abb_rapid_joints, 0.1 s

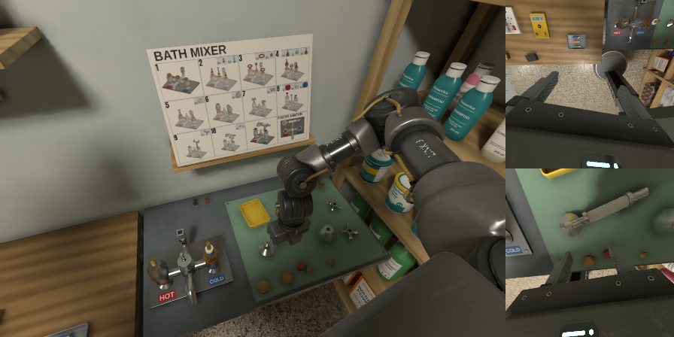R joints 84 42 -122 117 -58 -22 -16, 406 -293 94, 5 0 -100, -6 -100 0, 67. L joints 153 36 -122 122 -72 45 146, 400 271 531, 0 0 -100, -39 -92 0, 110. Torso joints 923. Base. Head -27 43. Camera 123 -38 760, 65 -33 -69, -46 -89 0
T_ROB_R: MoveAbsJ [84.5,42.0,-122.4,117.4,-57.9,-22.3,-15.7], vmax, fine, tool0;
T_ROB_R: g_MoveTo 67.1;
T_ROB_L: MoveAbsJ [152.7,36.4,-122.2,122.2,-72.2,45.5,145.7], vmax, fine, tool0;
T_ROB_L: g_MoveTo 110.0;
Set_torso [922.8];
Set_base [0.0,0.0,0.0];
Set_head [-27.3,43.4];

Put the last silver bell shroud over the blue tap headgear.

T_ROB_R: MoveAbsJ [85.2,49.7,-124.8,114.9,-54.3,-20.2,-26.6], vmax, fine, tool0;
T_ROB_L: MoveAbsJ [152.4,36.6,-122.2,122.7,-72.0,45.0,146.2], vmax, fine, tool0;
Set_torso [926.2];
Set_base [0.2,0.0,0.0];
Set_head [-27.1,43.4];
